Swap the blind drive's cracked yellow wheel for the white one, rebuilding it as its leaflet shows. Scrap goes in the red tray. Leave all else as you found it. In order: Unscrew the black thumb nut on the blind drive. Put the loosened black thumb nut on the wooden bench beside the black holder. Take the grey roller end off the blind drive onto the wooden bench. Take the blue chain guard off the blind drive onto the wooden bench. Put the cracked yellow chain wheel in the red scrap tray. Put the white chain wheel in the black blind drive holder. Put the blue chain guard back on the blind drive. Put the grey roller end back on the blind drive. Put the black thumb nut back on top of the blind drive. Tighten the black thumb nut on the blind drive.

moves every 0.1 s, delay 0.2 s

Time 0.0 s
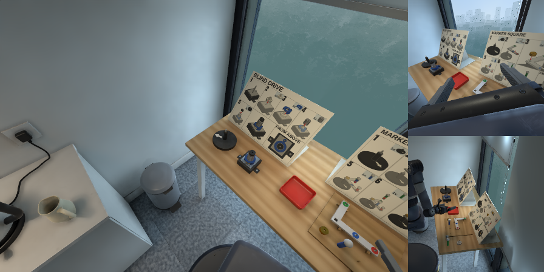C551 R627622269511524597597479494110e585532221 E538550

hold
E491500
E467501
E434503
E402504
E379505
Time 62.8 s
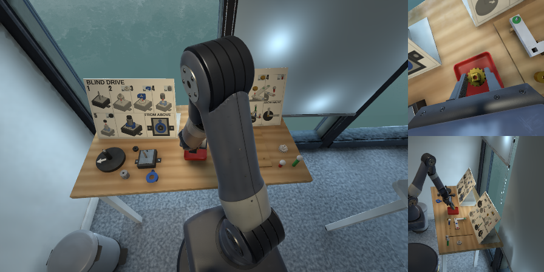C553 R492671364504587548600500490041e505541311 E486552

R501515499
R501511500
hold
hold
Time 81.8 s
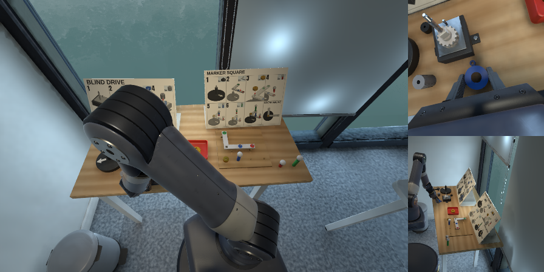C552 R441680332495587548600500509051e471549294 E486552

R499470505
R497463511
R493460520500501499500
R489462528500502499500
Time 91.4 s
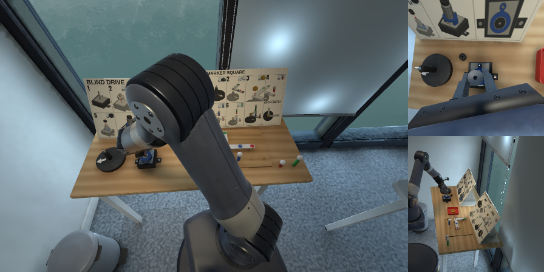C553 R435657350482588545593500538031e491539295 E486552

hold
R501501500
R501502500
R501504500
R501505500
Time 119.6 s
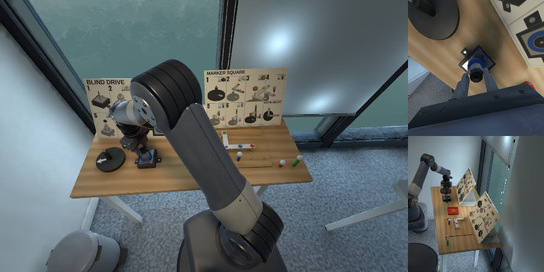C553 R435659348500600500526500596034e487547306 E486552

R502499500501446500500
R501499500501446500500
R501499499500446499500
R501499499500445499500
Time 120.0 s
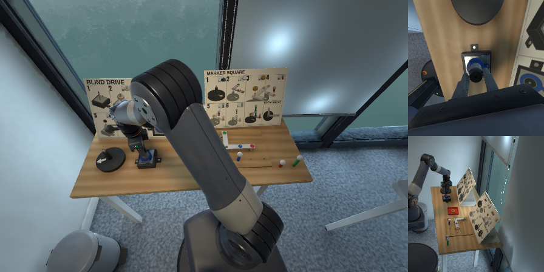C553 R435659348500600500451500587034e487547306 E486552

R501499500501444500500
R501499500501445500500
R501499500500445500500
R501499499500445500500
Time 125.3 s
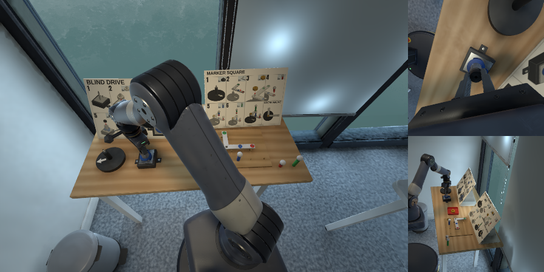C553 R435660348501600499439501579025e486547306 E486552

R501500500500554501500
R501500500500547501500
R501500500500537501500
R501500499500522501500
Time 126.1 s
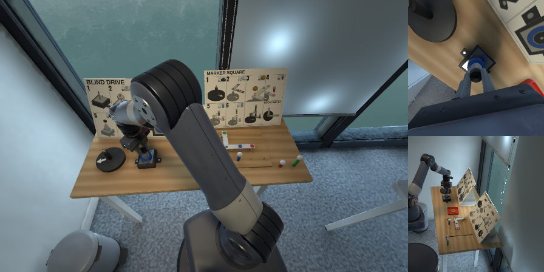C553 R435660348500600500543500590025e486547306 E486552

R501500499500500501515
R501500499500500500509
R501499500
hold
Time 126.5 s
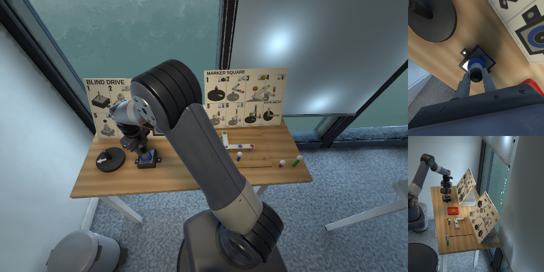C553 R435660348500600500543500590036e486547306 E486552

R501499500500499501500
R501499500500488501500
R501499500501473500500
R501499500501460500500
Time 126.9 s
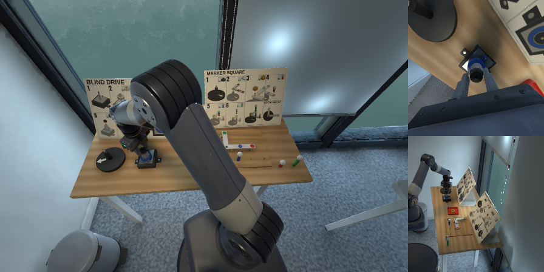C553 R435660348500600500536501593034e487547306 E486552

R501499499501450500500
R501499499501447499500
R501499499500446499500
R501499500500445500500
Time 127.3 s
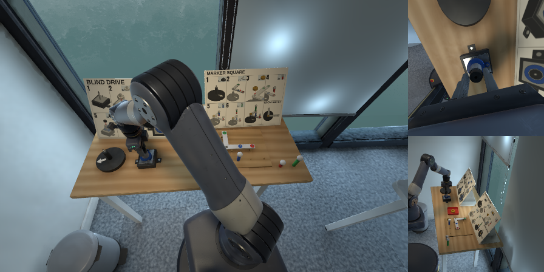C553 R435660348500600500467500594034e486547306 E486552

R501499500500445500500
R501499500501445500500
R501500500501445500500
R502499499501445500500
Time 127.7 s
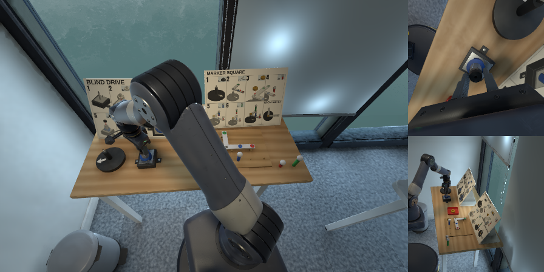C553 R435660348500600500408500539034e486547306 E486552

R502499499501445499500
R501499500500445499500
R501500500500445499500
R501500500501446500500
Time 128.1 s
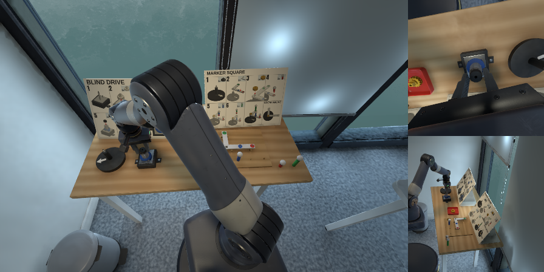C553 R435660348501600500410500457034e486547306 E486552

R501499499501445500500
R501499499500445500500
R501499500500445499500
R501499500501445500500
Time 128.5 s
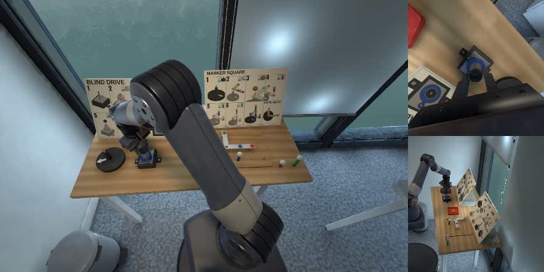C553 R435660348500600500470500405034e486547306 E486552

R501499499501445500500
R501499500501446500500
R501499500501446500500
R501499500501451499500
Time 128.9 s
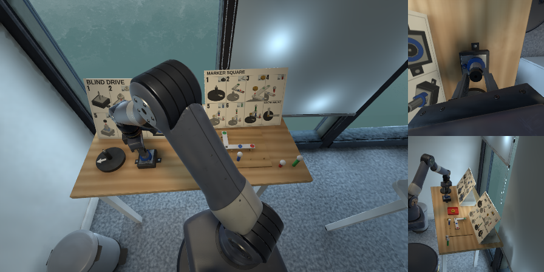C553 R435660348500600500550500414034e486547306 E486552

R501499499500460499500
R501499499500475500500
hold
hold
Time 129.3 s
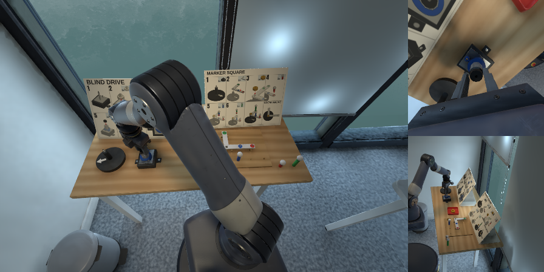C553 R435660348500600500590500456034e486547306 E486552

R501500500500500500486
hold
hold
hold
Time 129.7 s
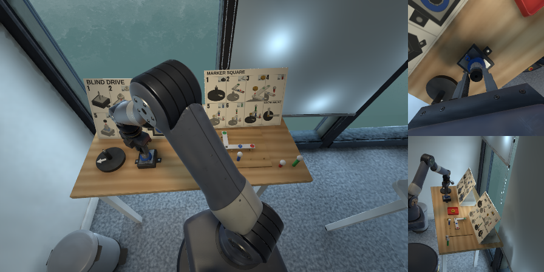C553 R435660348500600500590500457026e486547306 E486552

hold
R501499500500500501494
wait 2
R500499500500512500500
R500499500500525500500
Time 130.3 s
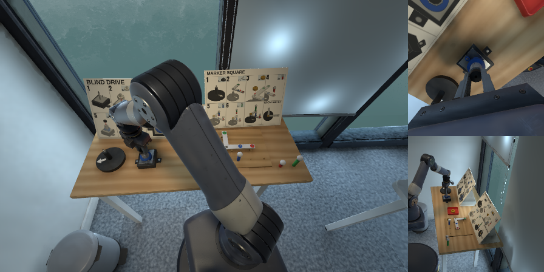C553 R435660348500600500591500457025e486547306 E486552

R501499500500537501500
R501499500500548501500
R501499500500552501500
R501499500500553501500
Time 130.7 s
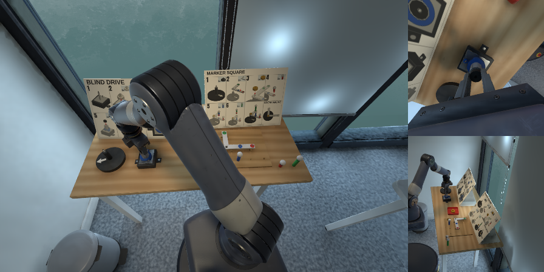C553 R435660348501600500564500423025e486547306 E486552

R501499500499553501500
R501499500499554501500
R501499499500554501500
R501499499500553501500
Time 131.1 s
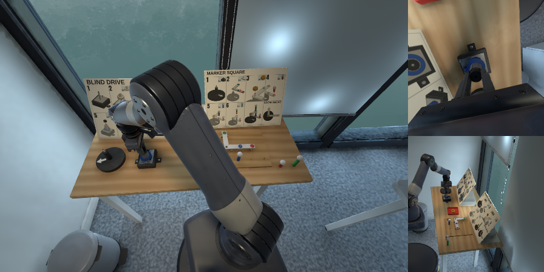C553 R435660348501600500489500401025e486548306 E486552

R501499499499553501500
R501499499499551501500
R501499499500542501500
R500499499500532501500
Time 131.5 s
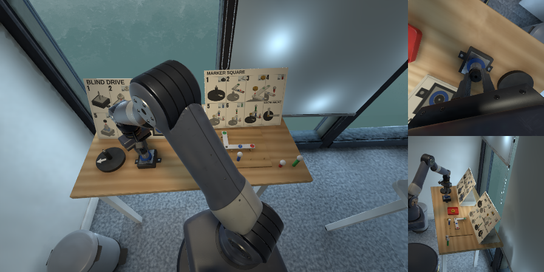C553 R435660348501600500421501439025e486548306 E486552

R500499499500526501500
R500499499500522502500
R500499499500522502500
R500499499500522501500
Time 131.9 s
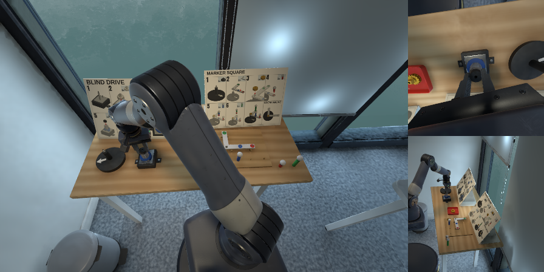C553 R435660348501600500402501482025e486548306 E486552

R500499499499522501500
R500499499500521501500
R500499499500516501500
R500499499500510501500
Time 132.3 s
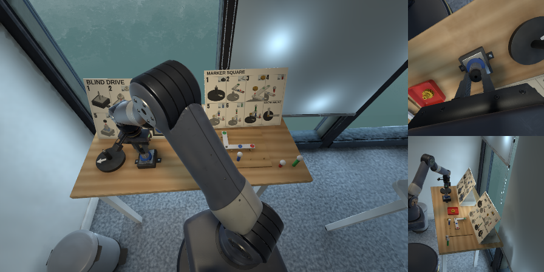C553 R435660348501600500401501514025e486548306 E486552

R501499500500497500500
hold
hold
hold
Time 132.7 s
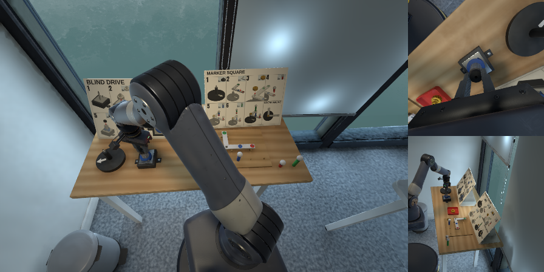C553 R435660348501600500402501520025e486548306 E486552

hold
R501499500500500500521
hold
hold
hold
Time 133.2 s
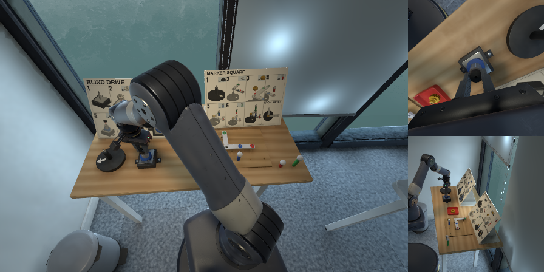C553 R435660349501600500402501520034e486548306 E486552

hold
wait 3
R501490499500500500504
R502480499500500500512
R503472497499504502500
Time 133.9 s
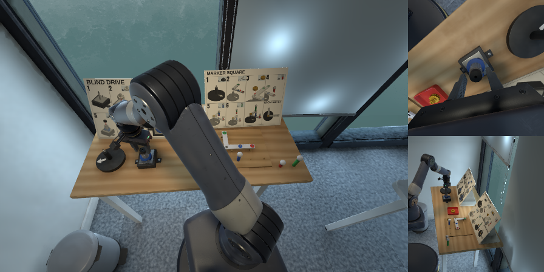C553 R435660348501600500402501520046e487547306 E486552

R505469495498509503508
R507474493498513503500
R508482493497516504503
R508487492496517505500
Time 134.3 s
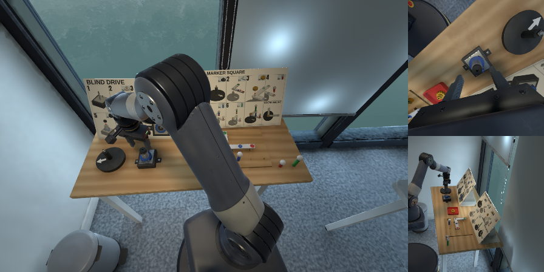C553 R436648347498600498404499528064e493541302 E486552

R508490492496517505503
R508492492496516504500
R508493493496516504503
R508494493497517505500
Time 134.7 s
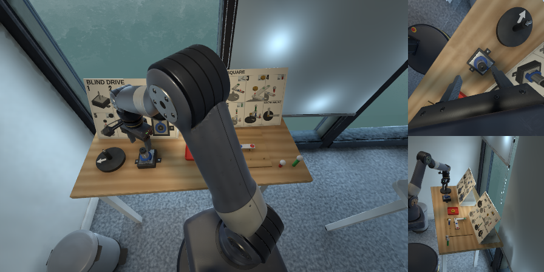C553 R439643344491599494415495552070e499537299 E486552

R508495492497517505503
R508495492496516505500
R508495493496516505503
R508494493496517505500
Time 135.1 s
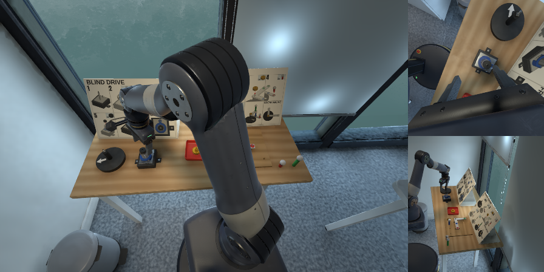C553 R442640341482598493431493572076e504534296 E486552

R508495493496516504503
R508495493497516504500
R508495493497517505503
R508494493496517505500
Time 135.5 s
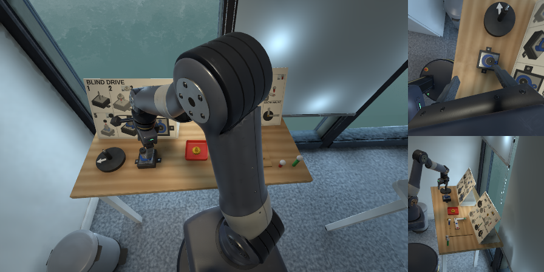C553 R446638338474596493452494588082e510531292 E486552

R508495494496516504500
R507495494497516504500
R507495494497516504504
R507495494497514504500
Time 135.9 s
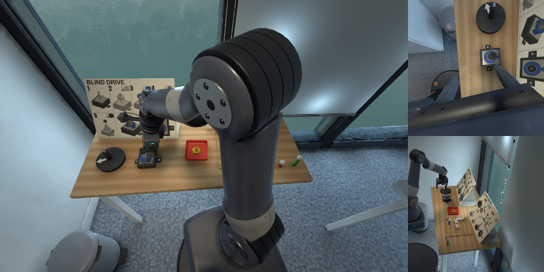C553 R448636335466594496476496597085e515529287 E486552

R506496495497511504500
R504497497498508503500
R503498498499505501500
hold
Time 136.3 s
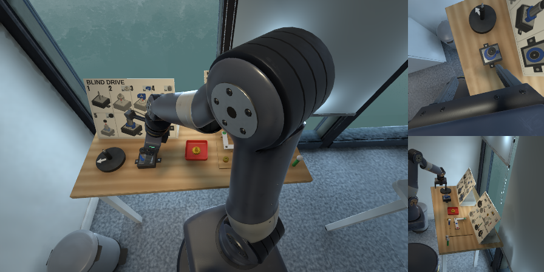C553 R451634333460592499496500600089e519527283 E486552

hold
hold
hold
hold
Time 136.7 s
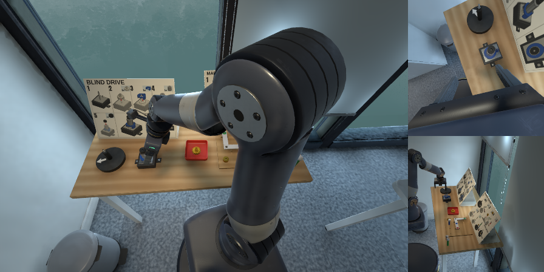C553 R451634332460592500499500600089e519527283 E486552

hold
hold
hold
hold
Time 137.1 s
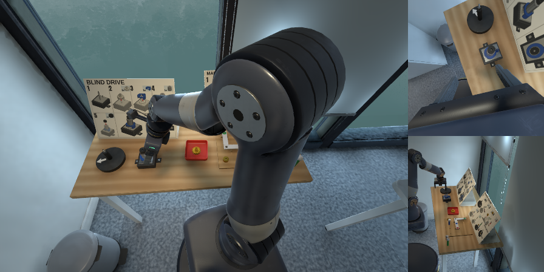C553 R451634332460592500499500600089e519527283 E486552

hold
hold
hold
hold
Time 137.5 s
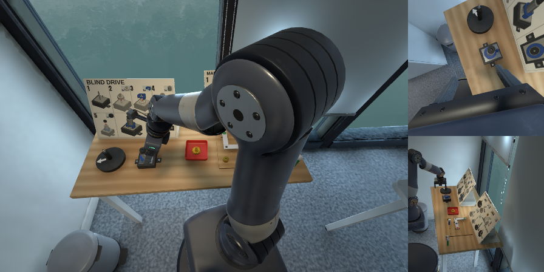C553 R451634332460592500499500600089e519527283 E486552

done
